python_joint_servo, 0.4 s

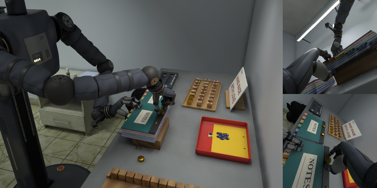R joints 75 6 -82 58 89 -54 -24, 618 91 890, -1 0 -100, 33 94 0, 16, tips 15 25 124, 15 69 126, 6 44 74, -10 41 64, -22 39 58. L joints 29 33 -90 93 -87 -90 119, 501 117 848, 98 3 -19, -19 -1 -98, 35, tips 16 -23 124, 24 -73 125, 7 -73 124, -10 -43 56, -22 -42 51. Torso joints 685. Base. Camera 854 -807 1433, -30 84 -45, 94 33 -2
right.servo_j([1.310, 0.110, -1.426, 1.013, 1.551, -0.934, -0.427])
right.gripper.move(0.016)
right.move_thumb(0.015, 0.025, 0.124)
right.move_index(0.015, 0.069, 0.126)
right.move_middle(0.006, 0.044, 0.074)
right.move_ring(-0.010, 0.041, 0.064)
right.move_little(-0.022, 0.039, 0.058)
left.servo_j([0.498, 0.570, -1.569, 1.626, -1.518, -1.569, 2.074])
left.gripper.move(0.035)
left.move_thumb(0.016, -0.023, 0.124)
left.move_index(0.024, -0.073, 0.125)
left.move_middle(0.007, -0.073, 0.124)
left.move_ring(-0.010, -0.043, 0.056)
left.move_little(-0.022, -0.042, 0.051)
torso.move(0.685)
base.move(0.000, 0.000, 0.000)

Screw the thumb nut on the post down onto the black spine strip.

right.servo_j([1.297, 0.027, -1.339, 0.811, 1.704, -1.085, -0.869])
right.gripper.move(0.009)
right.move_thumb(0.015, 0.029, 0.124)
right.move_index(0.015, 0.062, 0.125)
right.move_middle(0.007, 0.044, 0.074)
right.move_ring(-0.010, 0.041, 0.066)
right.move_little(-0.021, 0.039, 0.060)
left.servo_j([0.500, 0.571, -1.567, 1.631, -1.508, -1.561, 2.070])
left.gripper.move(0.020)
left.move_thumb(0.022, -0.073, 0.096)
left.move_index(0.021, -0.047, 0.117)
left.move_middle(0.006, -0.050, 0.116)
left.move_ring(-0.011, -0.043, 0.056)
left.move_little(-0.021, -0.041, 0.051)
